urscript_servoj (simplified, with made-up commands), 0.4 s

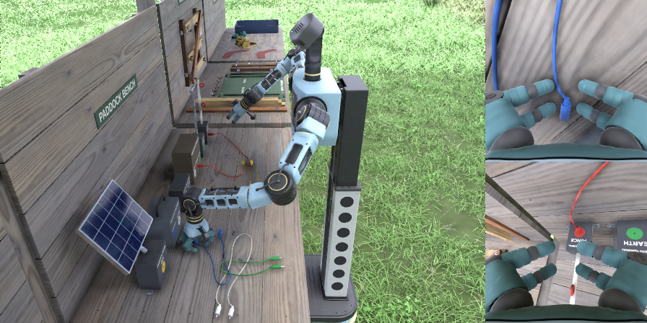R joints 38 101 -70 134 21 -56 -8, 421 -445 145, 61 -35 -71, 32 93 -18, 25, tips 19 -20 109, 19 21 109, -19 21 109, -19 -21 110. L joints 32 51 -41 75 59 -80 -134, 483 403 -7, 1 0 -100, 82 57 0, 28, tips 19 22 109, 19 -22 109, -19 -22 109, -19 22 109. Torso joints 786. Base. Camera 233 1498 977, 6 -87 -49, -100 -5 -4
right: servoj([0.6699, 1.7624, -1.2171, 2.3358, 0.3744, -0.9777, -0.1369])
right: rq_move(198)
right: set_thumb([0.019, -0.020, 0.109])
right: set_index([0.019, 0.021, 0.109])
right: set_middle([-0.019, 0.021, 0.109])
right: set_ring([-0.019, -0.021, 0.110])
left: servoj([0.5553, 0.8970, -0.7111, 1.3091, 1.0370, -1.3933, -2.3397])
left: rq_move(191)
left: set_thumb([0.019, 0.022, 0.109])
left: set_index([0.019, -0.022, 0.109])
left: set_middle([-0.019, -0.022, 0.109])
left: set_ring([-0.019, 0.022, 0.109])
set_torso([0.786])
set_base([0.000, 0.000, 0.0000])

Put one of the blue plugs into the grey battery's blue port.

right: servoj([0.6707, 1.7594, -1.2149, 2.3357, 0.3775, -0.9817, -0.1401])
right: set_ring([-0.019, -0.022, 0.110])
left: servoj([0.5559, 0.8908, -0.7143, 1.2990, 1.0348, -1.3886, -2.3437])
left: rq_move(211)
left: set_thumb([0.019, 0.017, 0.109])
left: set_index([0.019, -0.018, 0.109])
left: set_middle([-0.019, -0.017, 0.109])
left: set_ring([-0.019, 0.017, 0.109])
set_base([0.000, 0.000, -0.0002])
